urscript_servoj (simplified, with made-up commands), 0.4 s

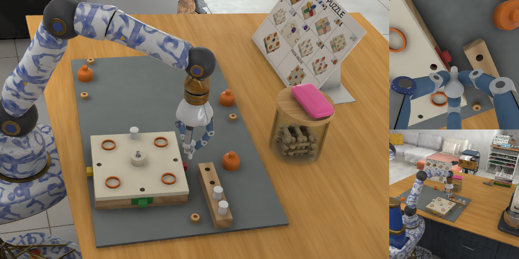R joints 20 19 -10 87 3 74 35, 472 -216 115, 1 -1 -100, 42 -91 1, 14, tips 0 -14 146, 12 7 146, -14 8 146. Torso joints 432. Base. Camera 17 -1304 1152, 30 71 -64, 94 -32 9
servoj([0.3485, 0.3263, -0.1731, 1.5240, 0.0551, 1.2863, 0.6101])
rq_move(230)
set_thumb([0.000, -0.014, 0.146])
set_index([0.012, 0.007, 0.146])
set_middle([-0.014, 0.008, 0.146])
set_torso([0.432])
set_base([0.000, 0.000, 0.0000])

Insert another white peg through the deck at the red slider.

servoj([0.3317, 0.2317, -0.1750, 1.6828, 0.0399, 1.2281, 0.6222])
rq_move(255)
set_thumb([0.000, -0.003, 0.140])
set_index([-0.002, -0.001, 0.138])
set_middle([0.001, -0.001, 0.138])
set_base([0.000, 0.000, 0.0001])
